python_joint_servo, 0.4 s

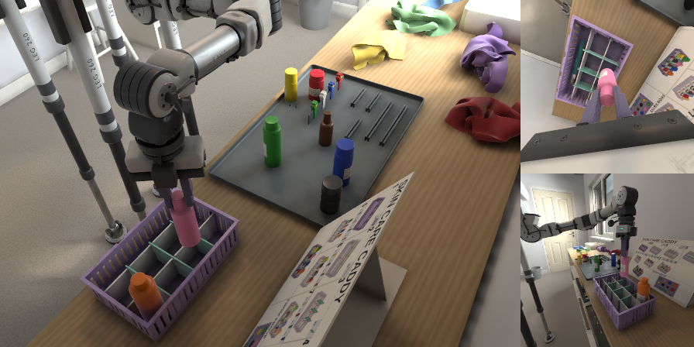R joints 4 101 83 81 81 99 149, 648 -410 1001, 0 1 -100, 82 57 1, 23. Torso joints 615. Base. Camera 1037 -719 1554, -40 56 -73, 84 54 -5
arm.servo_j([0.072, 1.754, 1.446, 1.408, 1.408, 1.732, 2.602])
arm.gripper.move(0.023)
torso.move(0.615)
base.move(0.000, 0.000, 0.000)

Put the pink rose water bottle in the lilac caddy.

arm.servo_j([0.066, 1.728, 1.464, 1.423, 1.429, 1.699, 2.595])
arm.gripper.move(0.000)
